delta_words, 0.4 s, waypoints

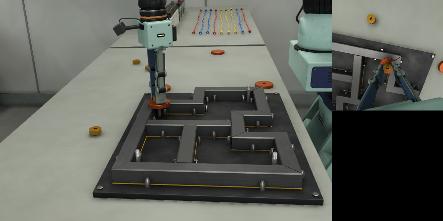R -35 327 940, 1 100 -2, -33 2 94, 28. Base. Camera 1251, -2 37 93, 100 5 0

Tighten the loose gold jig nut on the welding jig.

R up 1 away 1 cw 7 close 28 B500500500
